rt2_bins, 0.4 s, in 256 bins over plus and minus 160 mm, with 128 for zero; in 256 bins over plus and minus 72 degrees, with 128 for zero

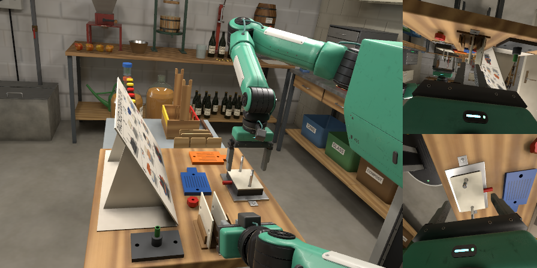R 397 -170 76, 0 0 -100, 100 5 0, 100. L 518 122 96, 5 -90 -42, 100 6 0, 22. Camera 708 642 529, -18 -90 -39, -98 15 10

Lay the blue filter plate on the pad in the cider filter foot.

0 147 126 155 128 128 76 23 128 128 128 128 128 128 205
